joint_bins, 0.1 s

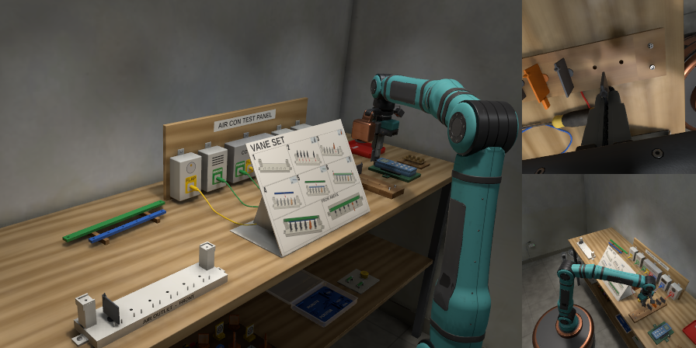R joints 34 4 93 0 83 -129, 589 -358 131, 0 1 -100, -100 -8 0, 2. Base. Camera -306 1039 649, 67 -65 -36, -67 -74 6

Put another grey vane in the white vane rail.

127 119 137 128 128 122 0 128 128 128
